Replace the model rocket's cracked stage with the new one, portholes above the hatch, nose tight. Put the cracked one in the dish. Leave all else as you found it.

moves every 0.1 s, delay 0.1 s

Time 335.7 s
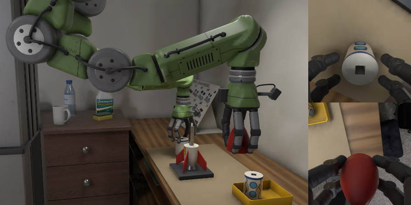C511 R553562423500600500507500400034t519475646i518525646m482525646r482474646e478518420 L532602569500600500425500434057t518537646i518464646m482463646r482537646e467528530

Ri501478492m501478492r501523492 L499503499
Ri502478492m502478492r501523492
Ri502477492m502478492r502522492
Ri502477492m502478492r502522492 L499500500
Ri502477492m502478492r502522492 Lt500497500i500503500m500503500r500497500e500503500
Ri502478492m502478492r502523492 Lt500495500i500505500m500505500r500495500
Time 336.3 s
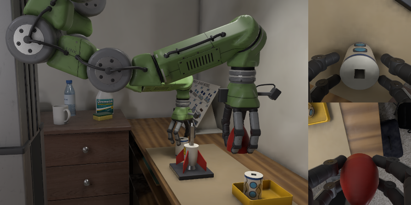C511 R553562423500600500507500400034t519475646i518525646m482525646r482474646e478518420 L532603569500600500425500434057t518537646i518464646m482463646r482537646e466529530

Ri502478492m502478492r502523492
Ri502477492m502478492r502523492 Lt500495500i500505500m500505500r500495500
Ri502477492m502478492r502522492 Lt500495500i500505500m500505500r500495500
Ri502477492m502478492r502522492 Li500505500m500505500r500495500
Ri502478492m502478492r502523492 Lt500495500i500505500m500505500r500495500
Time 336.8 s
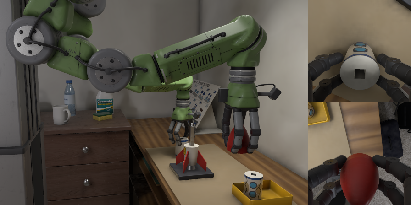C511 R553562423500600500507500400034t519475646i518525646m482525646r482474646e478518420 L532604569500600500425500434045t518531646i518469647m482469647r482531646e466529530

Ri502478492m502478492r502523492 Lt500495500i500505500m500505500r500495500
Ri502477492m502478492r502523492 Lt501500500i500501500m500501500r500499500
Ri502477492m502478492r502523492 Lt500495499i500509498m500509498r500491498
Ri502477492m502478492r502523492 Lt500488496i500518494m500518494r500482494
Ri502477492m502478492r502523492 Lt500486495i500521493m500521493r500479493
Ri502477492m502478492r502523492 L499498500t500489497i500516495m500516495r500484495
Ri502477492m502478492r502523492 L499495500m500515496
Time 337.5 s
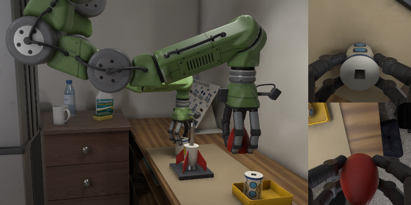C511 R553562423500600500507500400034t519475646i518525646m482525646r482474646e478518420 L532604569500600500425500434036t519526646i518474646m482474646r482526646e466529530

Ri502477492m502478492r502523492 L499492499
Ri502477492m502478492r502523492 L500485496500504500500
Ri502477492m502478492r502523492 L500477492500510500500
Ri502477492m502478492r502523492 L500469484500521500500t500488497i500518495m500517495r500482495
Ri502477492m502478492r502523492 L501462476500532500500t499487496i500520494m500520494r500480494
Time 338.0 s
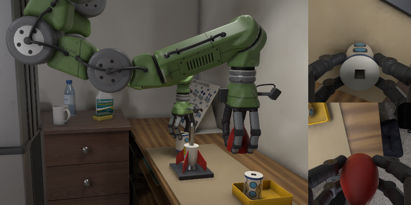C511 R553562424500600500507500400034t519475646i518525646m482525646r482474646e478518420 L532596567500600500418500443037t519526646i518474646m482474646r482526646e465528529

Ri502477492m502478492r502523492 L502459472500538500500t499485495i500522492m500522492r500477492
Ri502477492m502478492r502523492 L502457470500541500500
Ri502477492m502478492r502523492 L502457470499542500500m500522493
Ri502477492m502478492r502523492 L502457470499542501500
Ri502477492m502478492r502523492 L502457470500542501500e504488495
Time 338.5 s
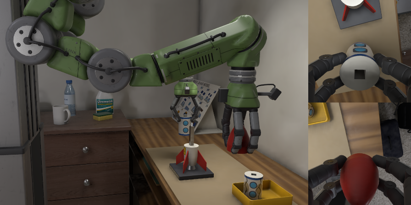C511 R553562423500600500507500400034t519475646i518525646m482525646r482474646e478518420 L534573551501600500401501513036t519526646i518474646m482474646r482526646e462522524

Ri502477492m502478492r502523492 L502458469499542501500e506491495
Ri502477492m502478492r502523492 L502464468499542501500e506491495
Ri502477492m502478492r502523492 L503471466499542500500e506491494
Ri502477492m502478492r502523492 L503482463499541500500
Ri502477492m502478492r502523492 L502493463500539500500
